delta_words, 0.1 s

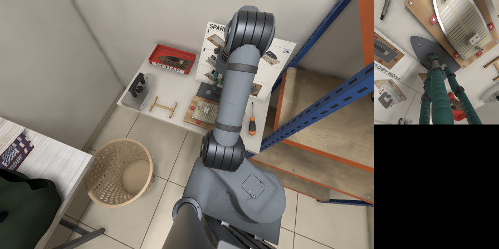R 175 670 509, 0 100 -1, -37 -1 -93, 44. Base. Camera 760, 0 92 40, 100 0 0

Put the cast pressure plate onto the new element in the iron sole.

R right 1 down 27 away 2 tipaway 1 B500500500
